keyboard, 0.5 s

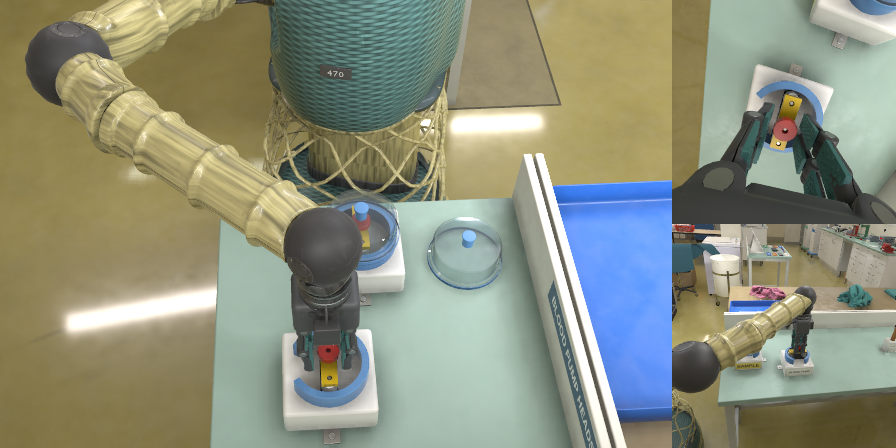R -16 944 511, 0 100 0, 100 0 5, 37. Camera 1065, 0 80 61, 100 0 0

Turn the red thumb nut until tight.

> q1 x14
